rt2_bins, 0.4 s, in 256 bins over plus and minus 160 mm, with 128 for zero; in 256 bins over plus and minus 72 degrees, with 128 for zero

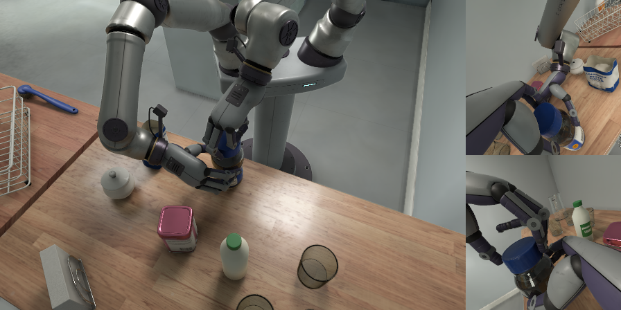R 511 -282 85, -35 77 -53, 92 38 -6, 67, tips 16 7 137, 26 92 138, 6 89 138, -15 84 133. L 507 -270 161, 0 1 -100, -65 76 1, 74, tips 17 -7 137, 27 -97 138, 6 -97 138, -11 -31 88. Camera 928 -320 654, -61 8 -79, 16 99 -2

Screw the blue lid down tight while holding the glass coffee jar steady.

0 128 128 128 128 128 128 129 128 128 128 128 127 128 128 128 128 128 130 129 126 127 128 127 128 175 79 128 128 128 128 128 128 128 128 128 128 128 128
